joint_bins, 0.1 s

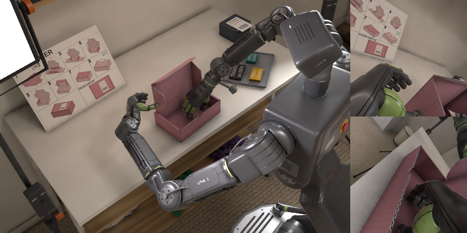R joints 93 29 -122 92 101 -20 -32, 504 -37 818, 22 0 -98, 14 99 3, 49, tips 13 18 124, 20 83 125, 4 81 125, -13 82 121, -27 84 110. L joints 42 34 -30 77 98 -49 22, 598 124 954, -9 -92 -37, -100 9 0, 53, tips 15 -13 124, 21 -81 126, 4 -80 125, -13 -81 121, -27 -84 110. Torso joints 392. Base. Camera -294 837 2017, 51 -48 -72, -74 -67 -9

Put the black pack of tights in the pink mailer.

128 128 128 128 128 128 128 138 128 128 128 128 128 128 128 128 128 128 128 128 128 128 128 135 124 130 110 133 120 116 141 128 128 128 128 128 128 128 128 128 128 128 128 128 128 128 128 128 128 128
